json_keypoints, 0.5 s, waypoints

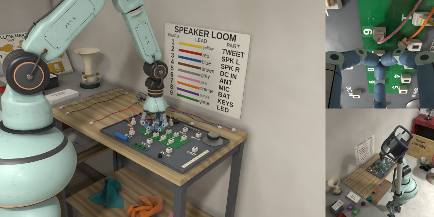R 407 -135 34, 0 0 -100, 87 -50 0, 4, tips 0 -10 132, 8 6 133, -8 5 132. Base. Camera -412 -900 603, 69 61 -39, 67 -74 2
{"arm": {"points": [406.4, -134.9, 153.9, 396.5, -129.3, 33.9, 417.1, -141.2, 34.0], "thumb": [0.0, -9.7, 132.4], "index": [8.4, 5.6, 133.1], "middle": [-8.4, 5.1, 132.3]}, "base": [0.0, 0.0, 0.000]}

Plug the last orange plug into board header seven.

{"arm": {"points": [413.3, -128.6, 174.9, 395.0, -119.0, 54.6, 432.6, -143.1, 55.3], "thumb": [0.0, -20.7, 132.4], "index": [17.4, 10.5, 132.1], "middle": [-17.4, 10.1, 132.3]}, "base": [0.0, -0.2, 0.000]}
